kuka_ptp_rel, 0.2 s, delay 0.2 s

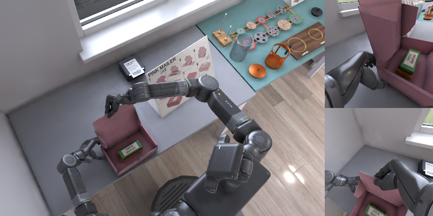R joints 84 13 -71 81 63 -65 82, 567 107 278, -11 60 -79, 99 -1 -15, 0, tips 17 38 125, 24 50 126, 4 50 123, -13 49 122, -27 50 110. L joints 54 42 -55 62 113 -66 -36, 528 214 58, -32 -43 -84, -71 70 -8, 61, tips 15 -9 125, 21 -84 126, 4 -85 125, -13 -85 121, -27 -88 110. Torso joints 299. Base. Camera 44 331 1428, 30 -33 -89, -68 -74 5

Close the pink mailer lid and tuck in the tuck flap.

R: PTP_REL {A1 -0.01, A2 1.72, A3 -2.83, A4 7.04, A5 -9.30, A6 1.49, A7 5.41}
R: SET_thumb({thumb_x 0.3, thumb_y -1.2, thumb_z 0.3})
R: SET_index({index_x 0.0, index_y -1.1, index_z -1.5})
R: SET_middle({middle_x 0.5, middle_y -1.1, middle_z -1.3})
R: SET_ring({ring_x 0.8, ring_y -1.3, ring_z -0.7})
L: PTP_REL {A1 0.00, A2 0.05, A3 0.01, A4 0.08, A5 0.01, A6 0.00, A7 0.03}
